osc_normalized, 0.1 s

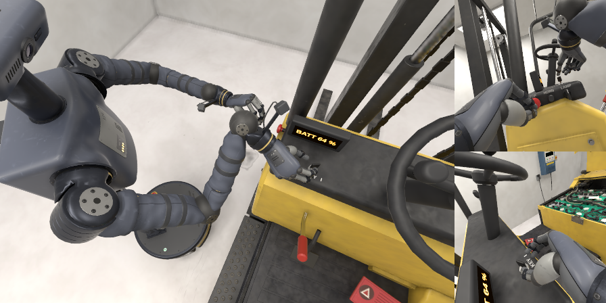R 611 -261 1210, 78 -9 -62, -12 -99 0, 27, tips 15 26 124, 24 68 125, 6 66 125, -10 40 66, -21 39 59. L 567 -28 1133, 39 -77 -50, -52 26 -81, 0, tips 15 -40 125, 21 -51 126, 4 -50 125, -12 -51 122, -27 -53 109. Camera 336 -422 1766, 12 45 -89, 94 -34 -4

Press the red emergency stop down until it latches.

[0.040, -0.004, -0.034, 0.000, 0.000, 0.000, 0.59, 0.000, 0.006, 0.000, 0.000, -0.007, 0.000, 0.000, -0.010, 0.001, 0.000, 0.000, 0.000, 0.000, 0.000, 0.000, 0.000, 0.000, 0.000, 0.000, 0.000, 0.000, 1.00, 0.003, -0.020, -0.011, -0.002, 0.009, -0.005, 0.000, 0.000, 0.000, 0.000, 0.000, 0.000, 0.000, 0.000, 0.000]
